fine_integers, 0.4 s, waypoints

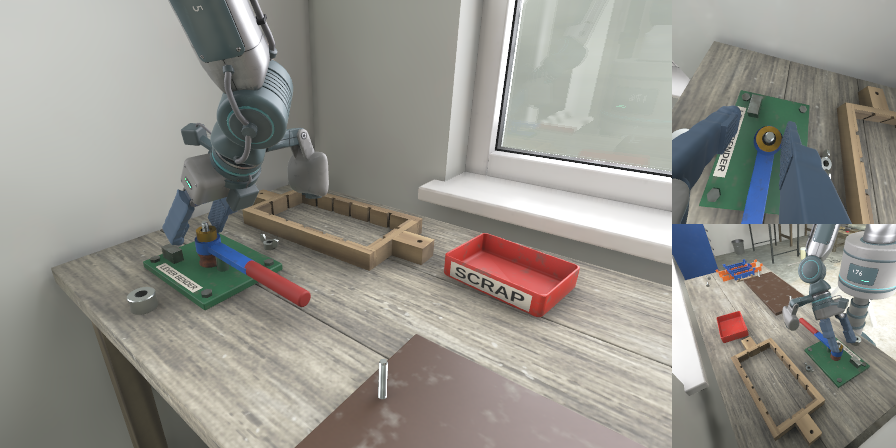R 688 127 76, 26 58 -77, 91 -41 0, 53. Camera 226 -277 333, 84 36 -42, 38 -92 -3
68827,12736,7569,-22295,-14403,-7977,5350

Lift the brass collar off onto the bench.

68795,12834,7506,-22294,-14402,-7974,1350
